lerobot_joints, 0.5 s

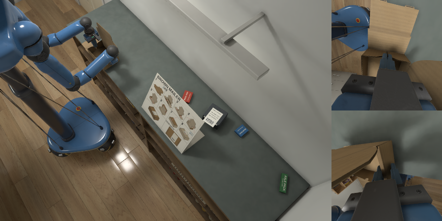R joints -4 3 101 27 -103 8, 449 -94 67, -2 44 -90, 3 -90 -44, 25. L joints -16 4 103 0 -107 107, 442 114 57, 1 0 -100, 100 3 1, 2. Torso joints 788. Base. Camera 80 -1269 1574, 26 37 -89, 79 -61 -2
{"right_j1.pos": -3.7, "right_j2.pos": 3.5, "right_j3.pos": 101.3, "right_j4.pos": 26.9, "right_j5.pos": -102.9, "right_j6.pos": 8.0, "right_grip.pos": 26, "left_j1.pos": -15.6, "left_j2.pos": 3.8, "left_j3.pos": 103.2, "left_j4.pos": 0.0, "left_j5.pos": -106.6, "left_j6.pos": 107.4, "left_grip.pos": 2, "t1.pos": 788.0, "forward.pos": 0.0, "left.pos": 0.0, "turn_left.pos": 0.0}

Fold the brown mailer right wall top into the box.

{"right_j1.pos": -11.3, "right_j2.pos": 4.5, "right_j3.pos": 102.2, "right_j4.pos": 11.9, "right_j5.pos": -104.8, "right_j6.pos": 12.2, "right_grip.pos": 10, "left_j1.pos": -15.5, "left_j2.pos": 3.7, "left_j3.pos": 102.3, "left_j4.pos": 0.2, "left_j5.pos": -105.9, "left_j6.pos": 107.3, "left_grip.pos": 7, "t1.pos": 787.6, "forward.pos": 0.1, "left.pos": 0.1, "turn_left.pos": 0.0}
